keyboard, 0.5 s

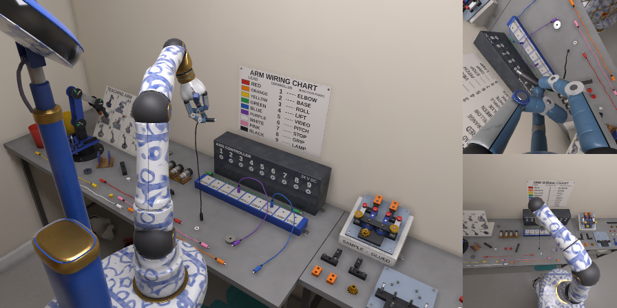R -89 571 1148, 34 94 0, -91 33 24, 15, tips 0 28 102, 8 2 144, -9 2 145. Base. Camera 1841, 0 53 85, 100 -1 0

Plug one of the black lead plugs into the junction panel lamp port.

> d2 f32 w7 k5 q11 l2 x15
